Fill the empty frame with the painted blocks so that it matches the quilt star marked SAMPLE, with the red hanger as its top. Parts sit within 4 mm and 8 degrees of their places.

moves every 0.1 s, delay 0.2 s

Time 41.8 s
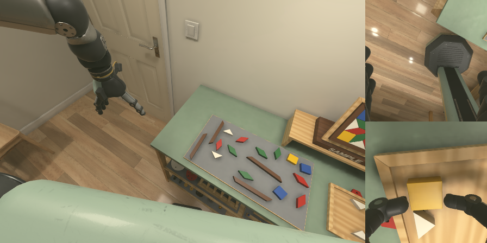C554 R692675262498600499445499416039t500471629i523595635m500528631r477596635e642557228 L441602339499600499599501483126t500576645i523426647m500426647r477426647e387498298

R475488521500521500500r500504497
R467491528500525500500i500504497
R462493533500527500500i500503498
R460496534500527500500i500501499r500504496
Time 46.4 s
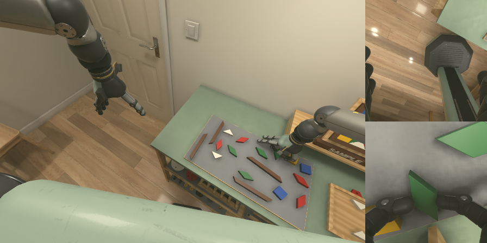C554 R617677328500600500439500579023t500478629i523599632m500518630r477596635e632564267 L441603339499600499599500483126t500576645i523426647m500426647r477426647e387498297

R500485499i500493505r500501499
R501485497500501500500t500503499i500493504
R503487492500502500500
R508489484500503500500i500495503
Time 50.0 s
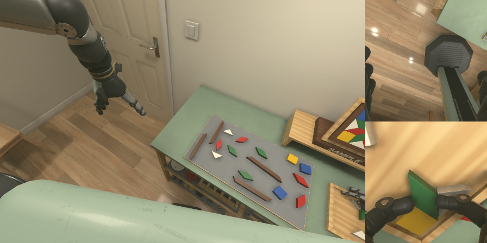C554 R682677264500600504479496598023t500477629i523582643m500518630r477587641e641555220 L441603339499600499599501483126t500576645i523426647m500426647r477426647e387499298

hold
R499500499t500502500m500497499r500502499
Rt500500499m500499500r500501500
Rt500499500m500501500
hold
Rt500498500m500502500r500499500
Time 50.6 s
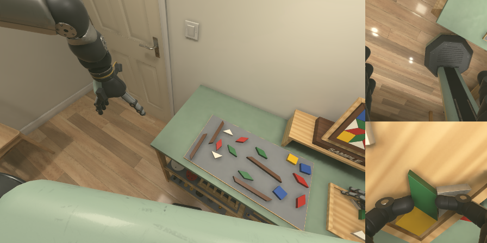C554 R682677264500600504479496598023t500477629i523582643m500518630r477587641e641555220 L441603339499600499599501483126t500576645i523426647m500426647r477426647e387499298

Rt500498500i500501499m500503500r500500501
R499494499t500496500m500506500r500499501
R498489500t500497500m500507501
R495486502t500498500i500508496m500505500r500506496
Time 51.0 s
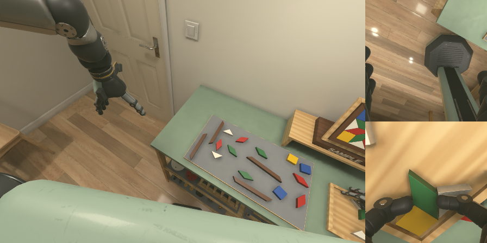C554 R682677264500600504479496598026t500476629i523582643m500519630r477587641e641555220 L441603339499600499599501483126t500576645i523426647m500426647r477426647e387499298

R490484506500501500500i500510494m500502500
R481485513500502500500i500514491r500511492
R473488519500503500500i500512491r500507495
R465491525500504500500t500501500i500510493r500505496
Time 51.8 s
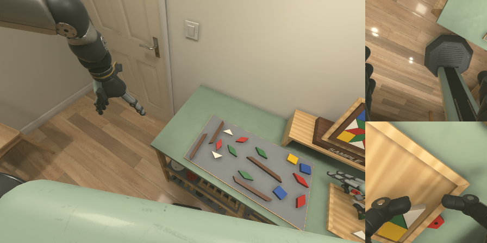C554 R664668277500600504486496599033t500474629i523601630m500525630r477599632e641552218 L441603339499600499599501483126t500576645i523426647m500426647r477426647e387499298

R455499528500504500500
R454499528499504500500
R454499529500504501500
R455499529500504501500e499507531
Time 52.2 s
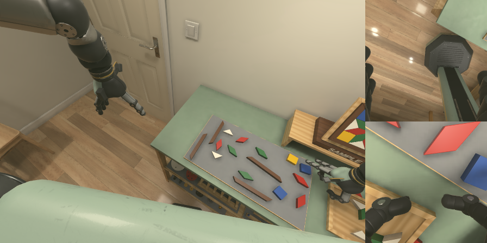C554 R645668290501600503492497600033t500474629i523603629m500525630r477602630e642555224 L441603339499600499599501483126t500576645i523426647m500426647r477426647e387499298

R455499529499504500500
R456498530500504500500
R455500529500504501500
R455500531500504501500
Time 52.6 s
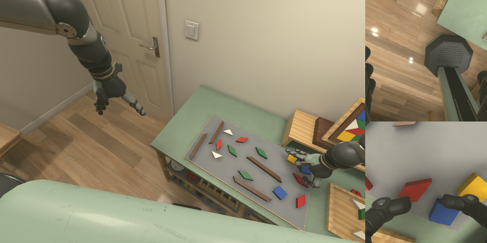C554 R626668303501600502498498600033t500474629i523603629m500525630r477602630e641558238 L441603339499600499599501483126t500576645i523426647m500426647r477426647e387499298

R457499532499504500500
R458499532499504500500
R458499533500504500500e481507546
R460499534500504500500
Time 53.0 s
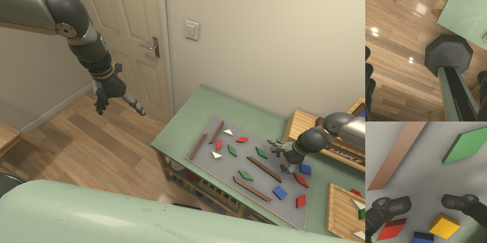C554 R608668316500600501504499600033t500474629i523603629m500525630r477602630e637564254 L441603339499600499599501483126t500576645i523426647m500426647r477426647e387498298

R461498536500504500500
R463499536500504500500
R464499537500504501500
R470499532500504501500
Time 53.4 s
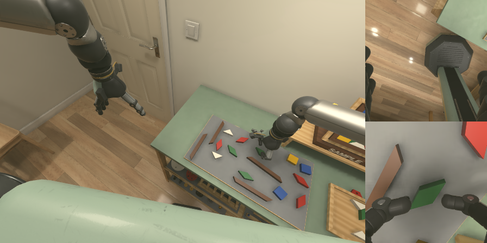C554 R591668332501600501511499599033t500474629i523603629m500525630r477602630e629567273 L441603339499600499599501483126t500576645i523426647m500426647r477426647e387498297

R475499528500504500500
R483499519500503500500
R491499511
R497499504
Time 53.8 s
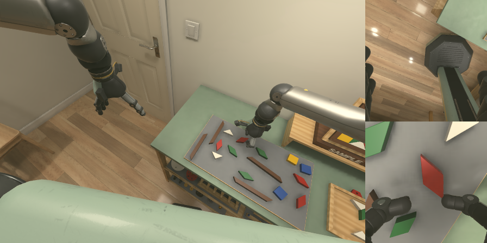C555 R579668345500600500516500599033t500474629i523603629m500525630r477602630e617570287 L441603339499600499599500483126t500576645i523426647m500426647r477426647e387498297

R499499500
hold
hold
hold
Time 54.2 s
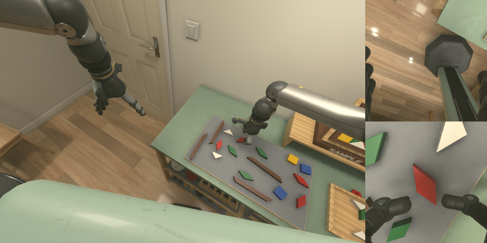C555 R577668348500600500517500599033t500474629i523603629m500525630r477602630e614570290 L441603339499600499599500483126t500576645i523426647m500426647r477426647e387499297

hold
R501500498
R502500498
hold
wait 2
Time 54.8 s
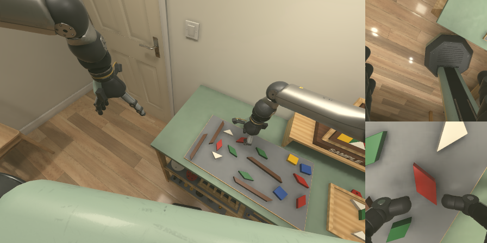C555 R577669347500600500517500599033t500474629i523603629m500525630r477602630e614570290 L441603339499600499599500483126t500576645i523426647m500426647r477426647e387498297

R500506500
R500513500
R500516499
R500513500
R500510499e495502504
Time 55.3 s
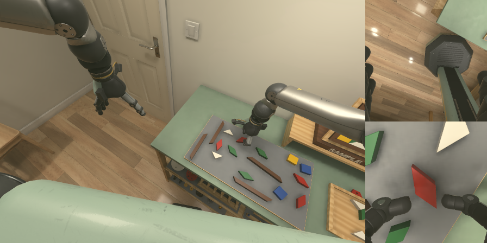C555 R578672348500600500517500599033t500474629i523603629m500525630r477602630e613572290 L441603339499600499599500483126t500576645i523426647m500426647r477426647e387498297

R500507499
hold
hold
hold
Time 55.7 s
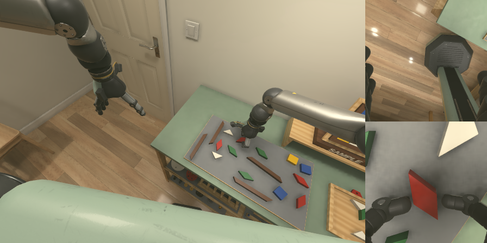C555 R577676348500600500517500599033t500474629i523603629m500525630r477602630e612573291 L441603339499600499599500483126t500576645i523426647m500426647r477426647e387498297

Rt500503500m500497500
Rt500504500m500495500
Rt500504500
Rt500503500m500495500
Rt500503500m500495500
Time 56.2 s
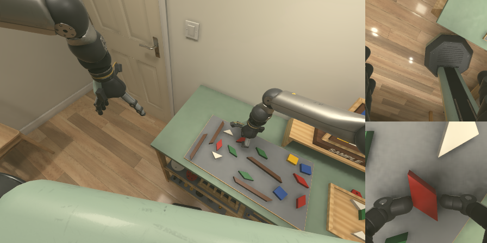C555 R577677348500600500517500599028t500476629i523603629m500522630r477602630e612573291 L441603339499600499599500483126t500576645i523426647m500426647r477426647e387499297

Rm500495500
Rt500499499m500499499
Rt500501499i500498502m500496498r500498501
R500498498t500502498i500494505r500495505
R500493498t500504498i500492506m500495498r500493506
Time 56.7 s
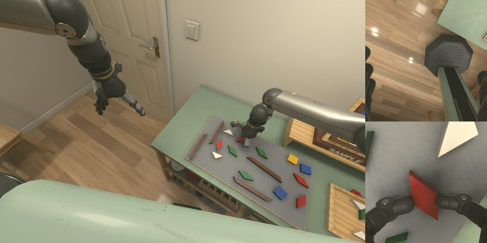C555 R578677348500600500517500599023t500478629i523603629m500518630r477602630e612573291 L441603339499600499599500483126t500576645i523426647m500426647r477426647e387499297

R500488499i500493505r500494504
R500486499i500494505r500495504
R502485497500499500500i500493504r500496503
R505486494500498499500i500493504r500495503
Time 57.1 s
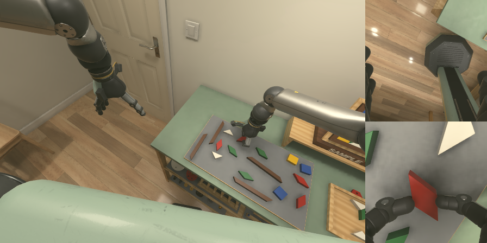C555 R577674348500600500517500599023t500478629i523594636m500518630r477594636e613572291 L441603339499600499599500483126t500576645i523426647m500426647r477426647e387499297

R511489487500495500500t500503499i500498501r500498501
R519493479500491500500r500498501
R528496470500489500500r500496502
R534499464500488500500
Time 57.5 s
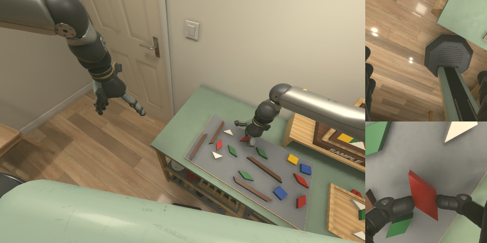C555 R581669344500600500511500599023t500478629i523585642m500518630r477590639e616569288 L441603339500600499599500483126t500576645i523426647m500426647r477426647e387499297

R537501460500487500500r500495503
R537501459500487500500r500496502
R537500460499488500500e522490462
R537500461499488500500e520488461
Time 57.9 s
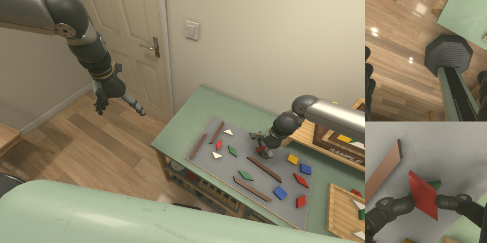C554 R595668329500600500493500600023t500478629i523586642m500518630r477585642e628567274 L441603339499600499599500483126t500576645i523426647m500426647r477426647e387499297

R536500461500488500500
R537501460500488500500
R537501460500488499500
R537501460500487499500
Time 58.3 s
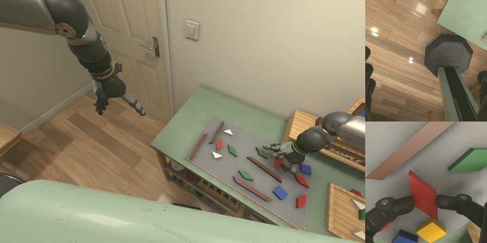C554 R611669312500600500475500597023t500478629i523586642m500518630r477583643e637562255 L441603339499600499599500483126t500576645i523426647m500426647r477426647e387499297

R537500461500487500500
R537500460500488500500
R537501459500488500500
R536500460500488499500
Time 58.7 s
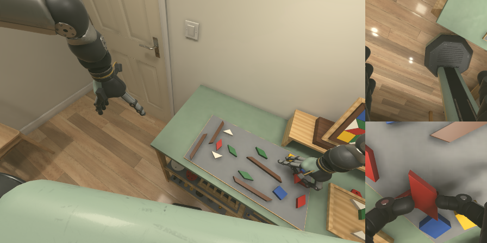C554 R627669295500600500457500590023t500478629i523586642m500518630r477583643e641558237 L441602339499600499599500483126t500576645i523426647m500426647r477426647e387499298

R537500460500487499500
R537500460500487500500
R537500460500488500500
R537500460500488499500
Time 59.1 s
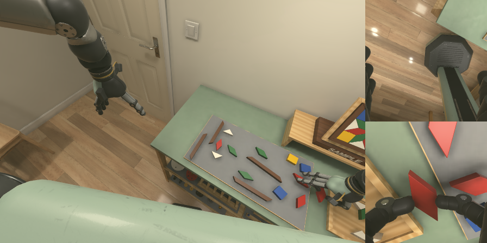C554 R643670279500600500441500581023t500478629i523586642m500518630r477583643e642554221 L441602339499600499599500483126t500576645i523426647m500426647r477426647e387499298

R536500461500487499500
R537500460500487499500e496495481
R533500463500488500500e497497485
R528500468500488500500e497498490
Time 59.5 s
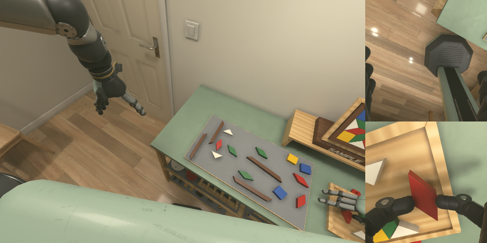C554 R660670261500600500427500568023t500478629i523586642m500518630r477583643e640549210 L441602339499600499599500483126t500576645i523426647m500426647r477426647e387498298

R522499476500490499500
R513500484500493499500
R506499491500496499500
R502499496
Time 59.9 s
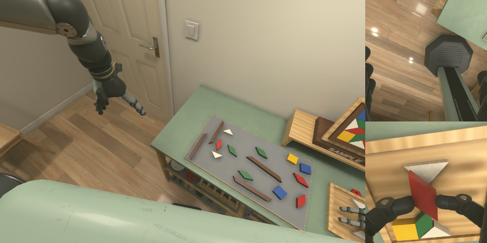C554 R670671250500600500418500557023t500478629i523586642m500518630r477583643e638548205 L441602340499600499599501483126t500576645i523426647m500426647r477426647e387499298

hold
hold
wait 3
R497498500
hold
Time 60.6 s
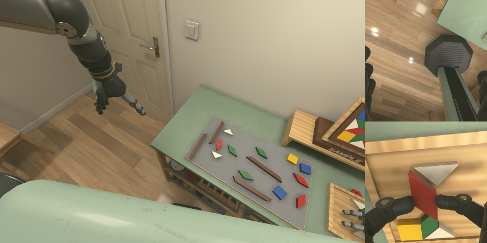C554 R672671248501600500416501554023t500478629i523586642m500518630r477583643e638547204 L441602340499600499599501483126t500576645i523426647m500426647r477426647e387498298

R499498500500500501500
hold
R499499500500500500500
R499500499
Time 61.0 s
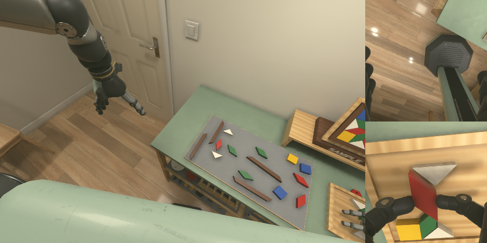C554 R672670248500600500416500554023t500478629i523586642m500518630r477583643e638547204 L441602340499600499599501483126t500576645i523426647m500426647r477426647e387498298

R500504499500499500500
R502508500
R501509500499499500500
R500508500
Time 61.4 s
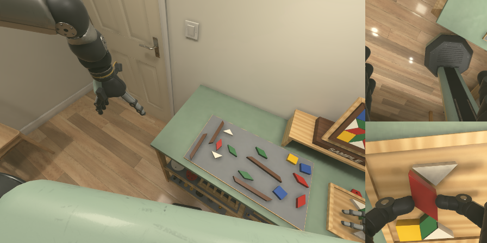C554 R672671248500600500416500554023t500478629i523586642m500518630r477583643e638548205 L441602340499600499599501483126t500576645i523426647m500426647r477426647e387498298

R499506499
R498504499
R498502499
R498501500
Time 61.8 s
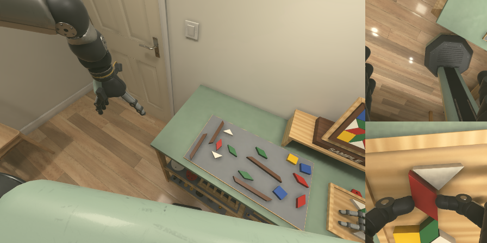C554 R673675248500600499415500553023t500478629i523586642m500518630r477583643e639549208 L441602339499600499599501483126t500576645i523426647m500426647r477426647e387498298

hold
hold
hold
R499499498t500502499i500503498m500497499
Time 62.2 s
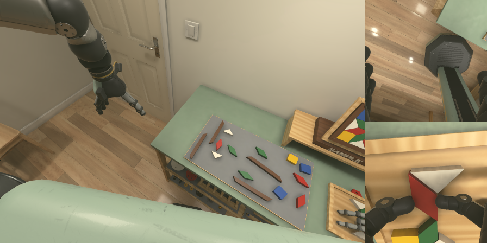C554 R672676249500600499415500553023t500478629i523586642m500518630r477583643e640550209 L441602340499600499599501483126t500576645i523426647m500426647r477426647e387498298

Rt500499500i500501500m500499500
Rm500501500
hold
Rt500498500i500503498m500504500r500504498
Rt500499500i500510493r500511493
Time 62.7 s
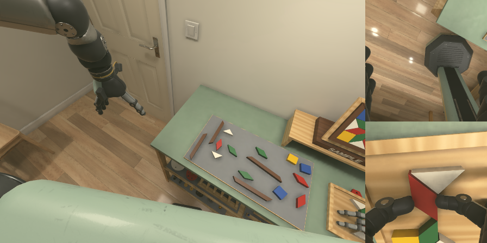C554 R672677248500600499415500553023t500477629i523586642m500518630r477583643e639550209 L441602339499600499599501483126t500576645i523426647m500426647r477426647e387498298

R499495499i500512491r500515490
R498489500i500511491r500512491
R494485501501497500500i500508494r500509494
R488485504501493500500i500505496r500506496
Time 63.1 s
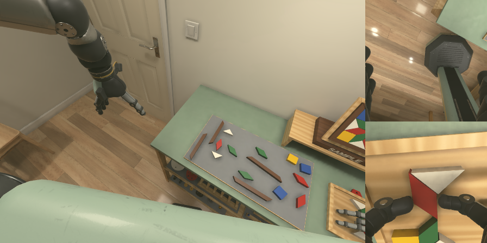C554 R672676248500600499415500553027t500476629i523594637m500521631r477592637e639549208 L441602339499600499599501483126t500576645i523426647m500426647r477426647e387498298

R478486507500488499500i500503497r500504497
R467488512500483500500
R457492515500480500500
R450495517500479500500i500504496r500502498
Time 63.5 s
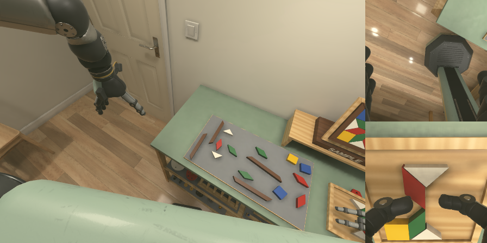C554 R667670250500600500410500544028t500476629i523602630m500522631r477602630e638547204 L441602340499600499599501483126t500576645i523426647m500426647r477426647e387498298

R447497518500479500500i500504496e501503501
R447499518500479500500
R446499518500479500500
R447500518500479500500
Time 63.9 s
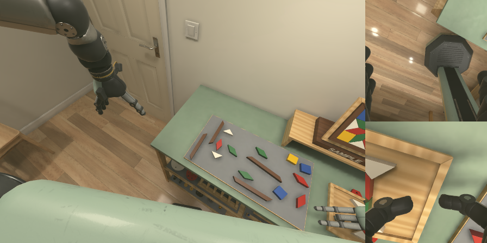C554 R648668258500600500401501515028t500476629i523599632m500522631r477601631e638546203 L441602340499600499599501483126t500576645i523426647m500426647r477426647e387498298

R446500518500479500500
R447500518500479500500i500504496
R447500519500479500500
R447500518500479501500
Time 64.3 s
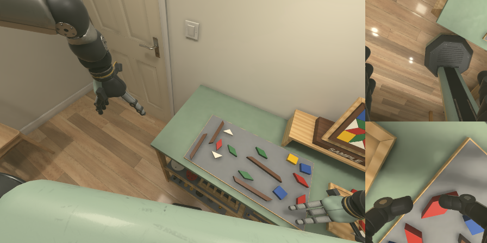C554 R625668266501600500402501483028t500476629i523598633m500522631r477601631e640549210 L441602340499600499599501483126t500576645i523426647m500426647r477426647e387498298

R447500518500479501500
R446500518500479500500i500504496e499521551
R447500518500479500500
R449499518500479500500
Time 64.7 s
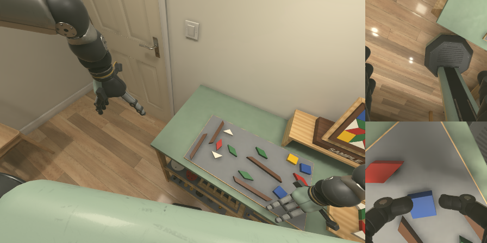C554 R602668274500600500412500452028t500476629i523598633m500522631r477601631e642557226 L441602339499600499599501483126t500576645i523426647m500426647r477426647e387498298

R453500515500480500500i500506494
R463499512500482500500
R474499508500486500500i500504496
R484499505500491500500i500504496
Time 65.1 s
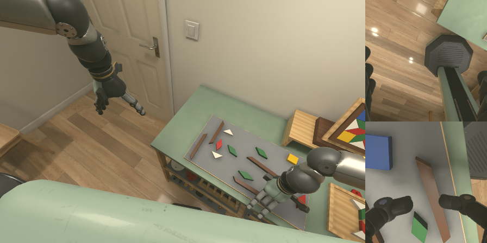C554 R581669282501600500431501427028t500476629i523598633m500522631r477601631e639566249 L441603339499600499599501483126t500576645i523426647m500426647r477426647e387498298

R493500501
Ri500504496
hold
hold
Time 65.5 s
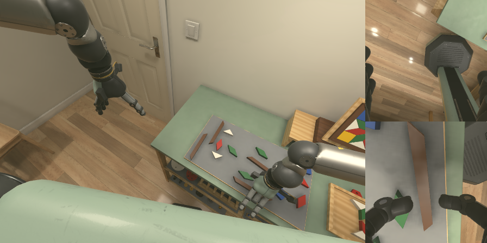C554 R573669285501600500443501418028t500476629i523598633m500522631r477601631e635570258 L441603339499600499599500483126t500576645i523426647m500426647r477426647e387498298

hold
Ri500504496
hold
R501500499
Ri500506494
hold
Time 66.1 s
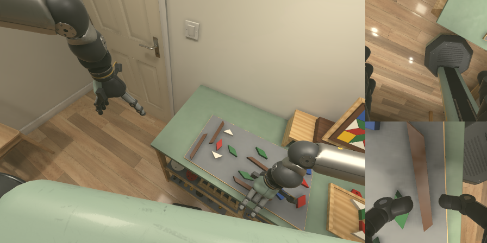C554 R573669285501600500442500418028t500476629i523598633m500522631r477601631e635570258 L441603339499600499599500483126t500576645i523426647m500426647r477426647e387498298

Ri500504496
Ri500504496
R499502500500499501500t500504500i500504497m500497500r500502498
R500508501500498501500t500502499i500504497m500497499r500501499
R500512501t500501500m500499500r500502498
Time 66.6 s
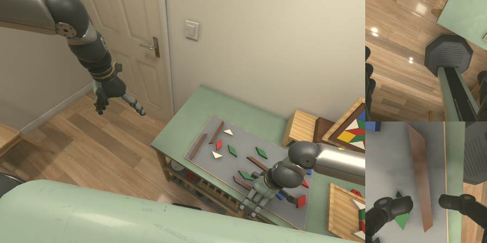C554 R574669285501600500442500418028t500476629i523598633m500522631r477601631e635569258 L441602339499600499599500483126t500576645i523426647m500426647r477426647e387498298

R500514500m500499500
R500513499t500501500i500499500m500497499r500501499
R500510499i500502498m500499500r500502498
R500505499i500502498m500499500
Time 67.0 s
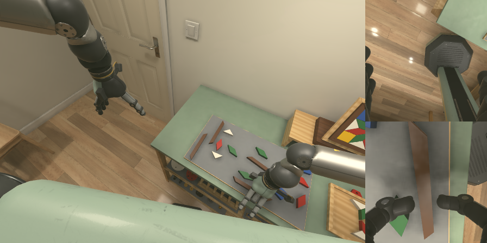C554 R573674285500600500444500417024t500478629i523601631m500520630r477600631e635572257 L441602339499600499599500483126t500576645i523426647m500426647r477426647e387498298

Rt500503499i500502498m500496499r500501499
Rt500501500i500503497m500500501r500503497
Ri500504496r500504496
Ri500504496m500502501r500504496
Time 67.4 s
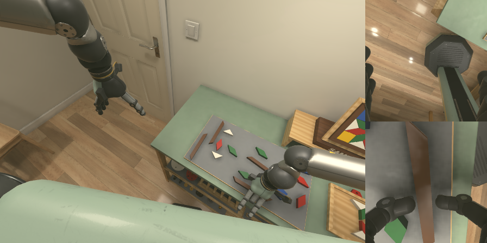C554 R574677285500600500444500417021t500479628i523599632m500517630r477599632e634573257 L441602339499600499599500483126t500576645i523426647m500426647r477426647e387498298

Rt500503500m500497500
Rt500505500m500495500
Rm500495500
Rt500504500m500495500
Rt500503500m500495500
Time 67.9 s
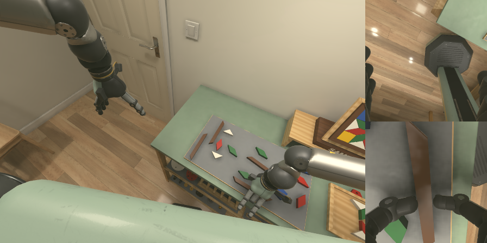C554 R574677285500600500444500417014t500482629i523598633m500515631r477599633e634573257 L441602339499600499599500483126t500576645i523426647m500426647r477426647e387498298

Rt500500499i500504496m500497498r500504497
Rt500501498i500501499m500495496r500501499
Ri500498501r500497502
R500498499t500504498i500497503m500495498r500494505
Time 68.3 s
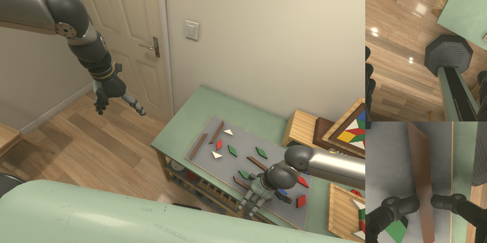C554 R574676285500600500444500417012t500484629i523598633m500513631r477599632e634573257 L441602339499600499599500483126t500576645i523426647m500426647r477426647e387498298

R500493499i500497502r500494505
R499488499r500494505
R499486499i500498501r500496503e501492503
R502486499i500495503e503490500
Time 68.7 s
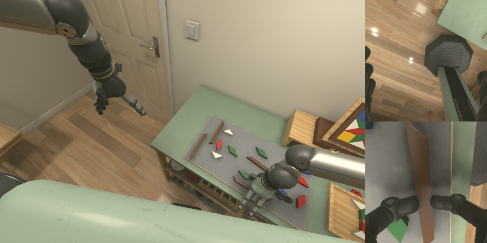C554 R574675285500600500444500417011t500483629i523593637m500512631r477595636e635572257 L441603339499600499599500483126t500576645i523426647m500426647r477426647e387498298

R508487499
R516489498500499500500i500494503
R527493497
R539496495i500495502
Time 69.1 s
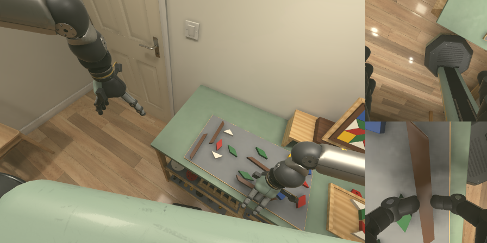C554 R576669285500600500444500417011t500483629i523588640m500512631r477592638e636569256 L441603339499600499599500483126t500576645i523426647m500426647r477426647e387498298

R548499495
R551501495499499501500
R553501495
R554501495
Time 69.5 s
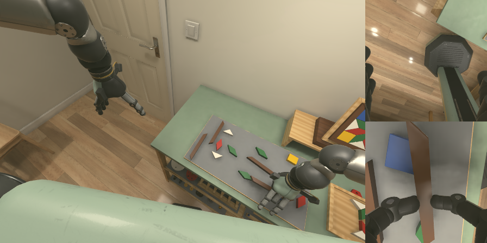C554 R593668283499600500445499417011t500483629i523583642m500512631r477592638e640562241 L441602339499600499599500483126t500576645i523426647m500426647r477426647e387499298

R552501495
R552501495
R552501495
R552501494500499499500
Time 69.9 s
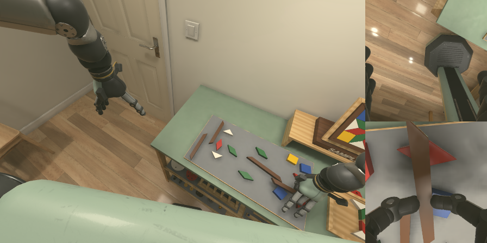C554 R616669282498600499445498416011t500483629i523582642m500512631r477592638e642557227 L441602339499600499599500483126t500576645i523426647m500426647r477426647e387499298

R552500494
R552500495
R552501495499500500500
R553501495
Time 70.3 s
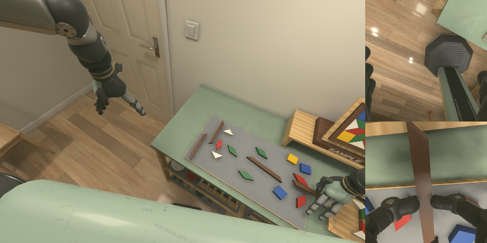C554 R639670279498600498446498416011t500484629i523582642m500512631r477592638e642554221 L441602339499600499599500483126t500576645i523426647m500426647r477426647e387499298

R552500495500499500500
R552500495
R552501494
R547501494499500499500
